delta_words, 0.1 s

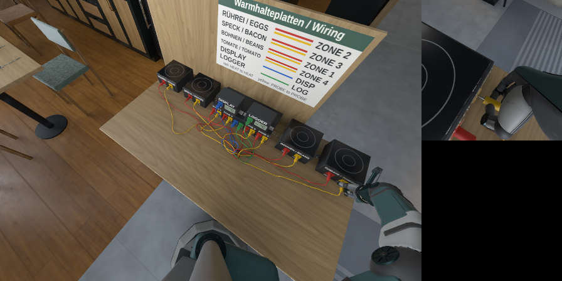R 598 753 158, -24 80 55, 70 54 -47, 2, tips 17 34 106, 19 57 107, 6 46 63. Base. Head 108 62. Camera 1579, 0 88 47, 100 0 0

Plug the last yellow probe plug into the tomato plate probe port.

R left 1 near 3 tipnear 1 cw 1 tipleft 1 close 2t504517491i504484490m500500500 B500500500
